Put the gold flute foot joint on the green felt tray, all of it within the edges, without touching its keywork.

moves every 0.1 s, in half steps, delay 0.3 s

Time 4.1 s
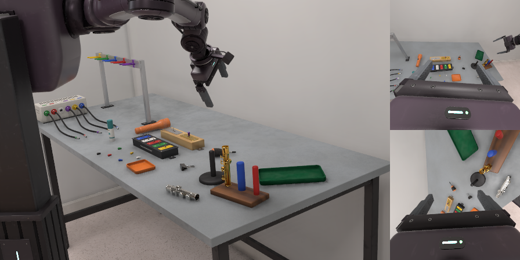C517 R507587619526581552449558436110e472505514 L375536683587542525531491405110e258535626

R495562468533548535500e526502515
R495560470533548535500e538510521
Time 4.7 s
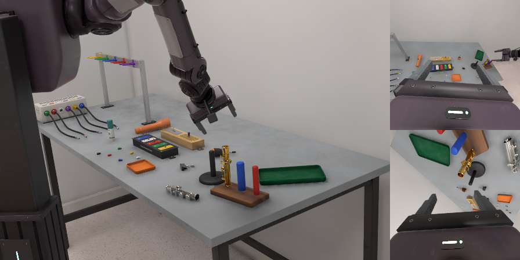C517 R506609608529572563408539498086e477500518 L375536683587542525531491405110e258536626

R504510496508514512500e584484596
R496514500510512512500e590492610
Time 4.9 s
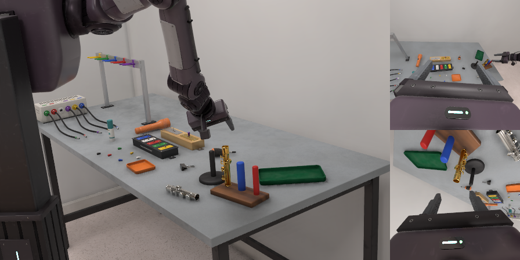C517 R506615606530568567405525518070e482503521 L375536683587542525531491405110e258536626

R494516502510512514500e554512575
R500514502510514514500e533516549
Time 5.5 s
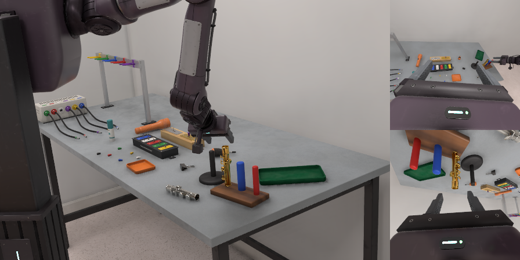C517 R507620606531565570407504537060e500504542 L375536684587542525531491405110e258536626

hold
hold
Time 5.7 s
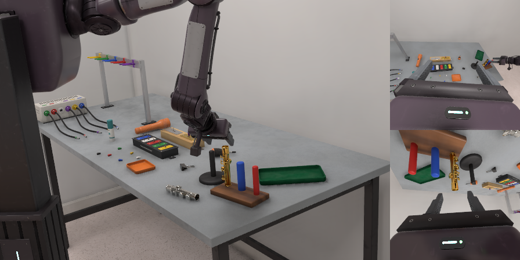C517 R506622606531564570409500541060e502506546 L375536683587542525531491405110e258535626

hold
hold
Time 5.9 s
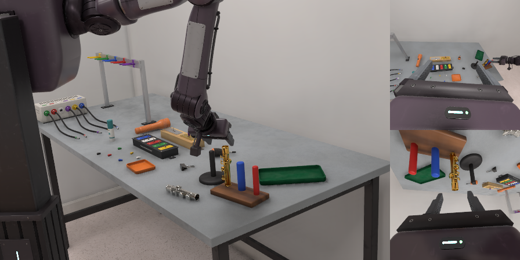C517 R506621606531564570409500541060e502506546 L375536683587542525531491405110e258535626

R498498496
hold
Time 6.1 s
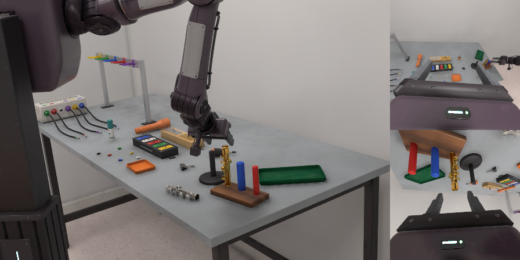C517 R506621606531564570409500541060e502506546 L375536684587542525531491405110e258536626

hold
R498500500
R502508508e512510522
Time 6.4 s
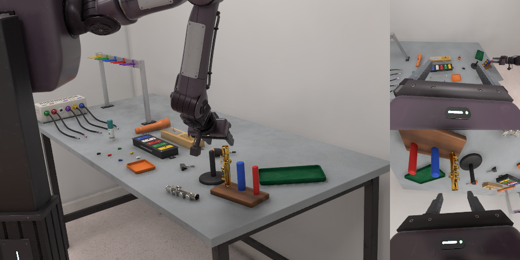C517 R506621606531564570409500541060e502506546 L375536683587542525531491405110e258536626

R506516514e519520538
R510522520e519524540
R510522522e517526540
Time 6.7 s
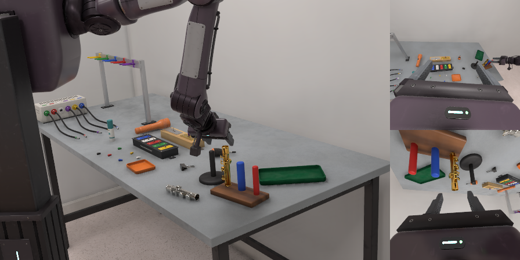C517 R506622606531564570409500541060e502506546 L375536683587542525531491405110e258536626

R508522518e513524534
R508518516e509520528
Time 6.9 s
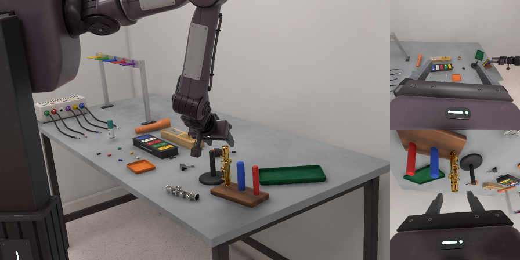C517 R507623608531564570409500540060e504508550 L375536683587542525531491405110e258536626

R504512514e508514524
R502506506e504508514
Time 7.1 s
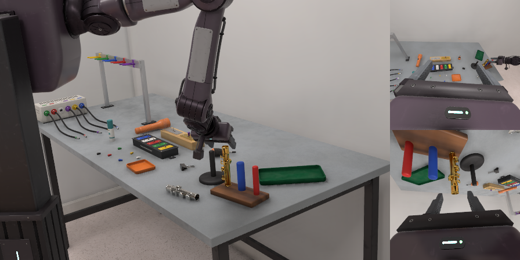C517 R508626611531564570409500540060e506510554 L375536684587542525531491405110e258536626

R500502502e502504506
hold
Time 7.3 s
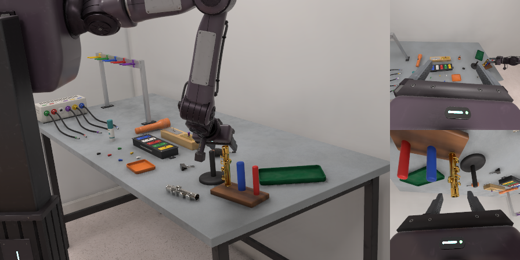C517 R509628613531564570409500540060e507513557 L375536684587542525531491405110e258536626

hold
R498498498500502500460
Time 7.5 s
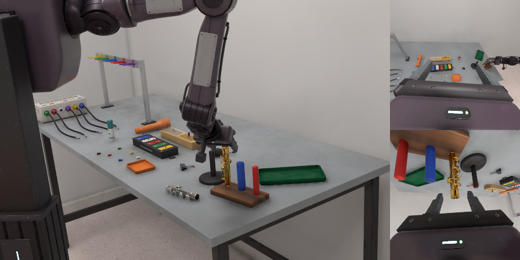C517 R510629614531564570409500541060e508513559 L375536684587542525531491405110e258536626

R498498498500502500460
R498498498500500500460
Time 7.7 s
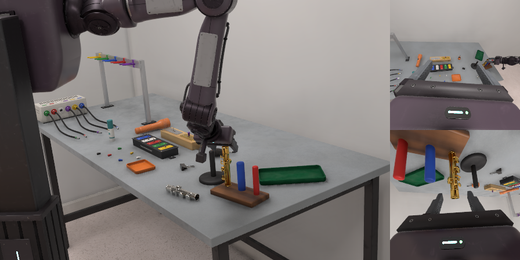C517 R510629614531564570409500541060e508514559 L375536684587542525531491405110e258535626

hold
R500498498500500498460
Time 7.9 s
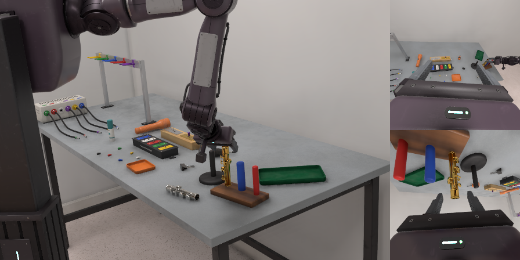C517 R510629614531564570409500541060e508514559 L375536683587542525531491405110e258536626

R498500498500500498460
R498500498500500500473
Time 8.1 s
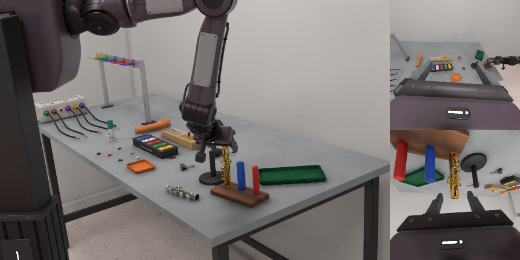C517 R510629614531564570409500541056e508514559 L375536684587542525531491405110e258536626

hold
hold
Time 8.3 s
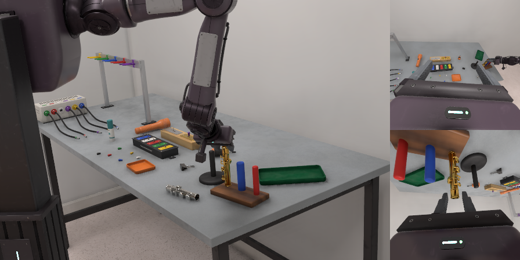C517 R510629614532564570409500541027e508514559 L375536684587542525531491405110e258536626

hold
hold
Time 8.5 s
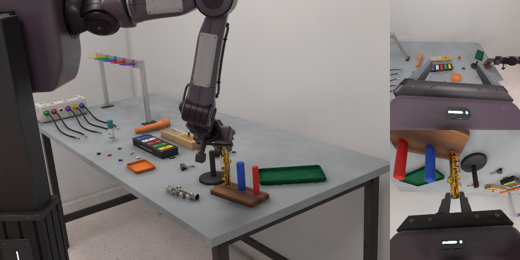C517 R510629614532564570409500541022e508514560 L375536683587542525531491405110e258536626

hold
R498488498
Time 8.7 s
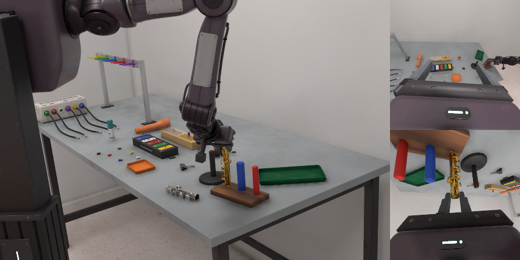C517 R510629614532564570409500541021e508514559 L375536684587542525531491405110e258536626

R498472498e494470486
R498446498e488448480
R498426498e479426468
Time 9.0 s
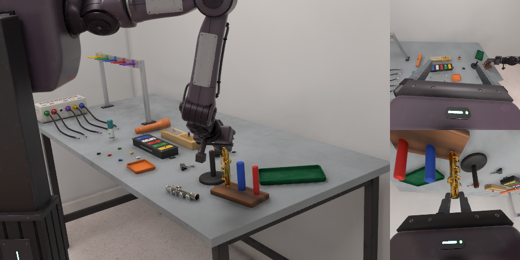C517 R510629614532564570409500541021e508514559 L375536684587542525531491405110e258536626

R498414500e469414461
R498414500e461414463
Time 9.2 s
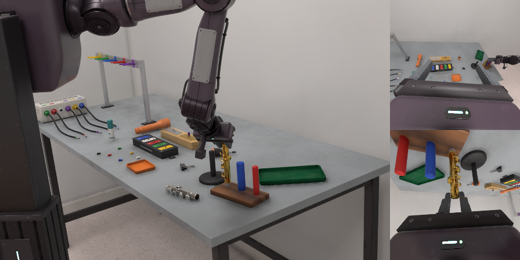C517 R510626614531564570409500541021e507511558 L375536684587542525531491405110e258536626

R498430498e463430471
R498450498
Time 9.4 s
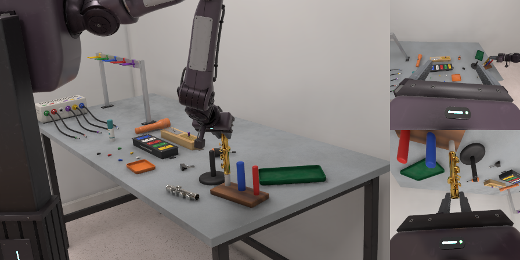C517 R510617614532564570409500541021e505503554 L375536684587542525531491405110e258536626

R498474500
R500492500
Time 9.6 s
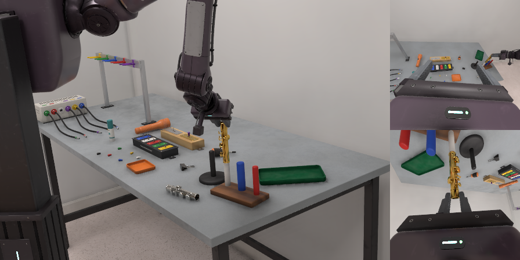C517 R510608614532564570409500541021e501493550 L375536683587542525531491405110e258536626

hold
hold
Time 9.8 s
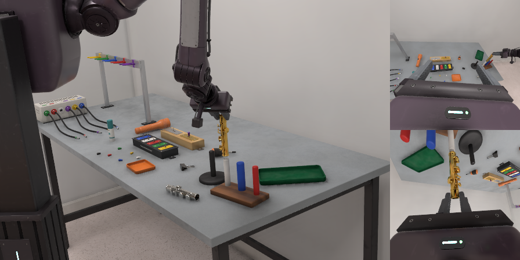C517 R510603614532564570409500541021e497487548 L375536683587542525531491405110e258536626

hold
hold
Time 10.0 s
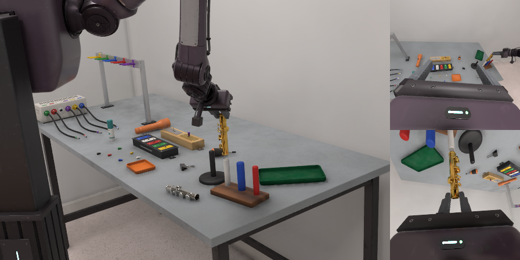C517 R510603614532564570409500541021e497486548 L375536684587542525531491405110e258536626

hold
R498498496
hold
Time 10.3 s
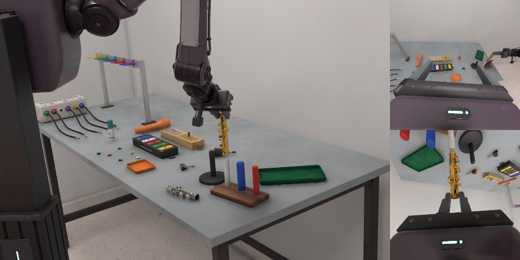C517 R510603614532564570409500541021e497487548 L375536684587542525531491405110e258536626

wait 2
R502496500494496490500
R506496502488492480500
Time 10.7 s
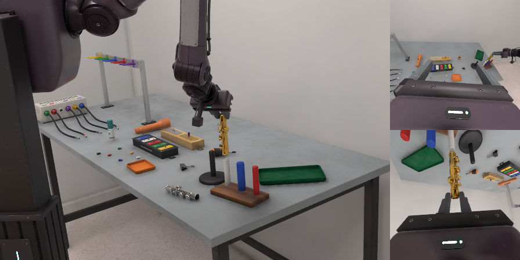C517 R510603614532564570409500541021e497486548 L375536684587542525531491405110e258536626

R512496504481488470500
R520498506475484461500
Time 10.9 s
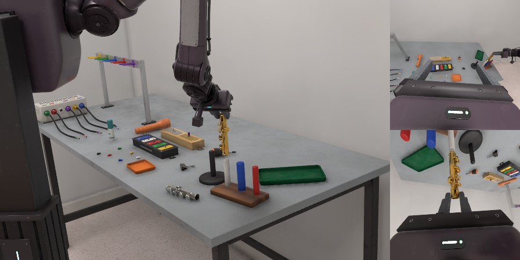C517 R510603614532564570409501541021e497486548 L375536683587542525531491405110e258536626

R528502507467480457500
R532506511461476453500
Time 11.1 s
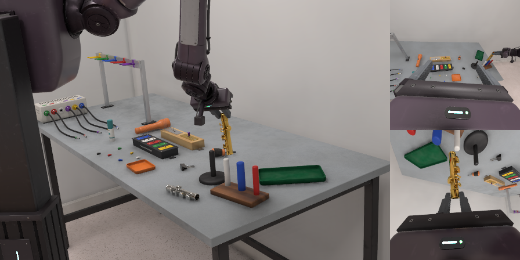C517 R511603614534565568408509538021e497486548 L375536683587542525531491405110e258536626

R536512513455474453500
R538516513453474457500
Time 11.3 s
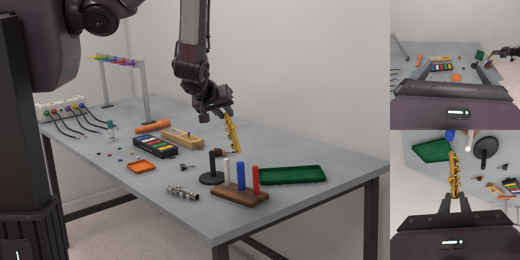C517 R513603615540566564408525531021e497486549 L375536684587542525531491405110e258536626

R542520513451474461500
R542526515449472463500
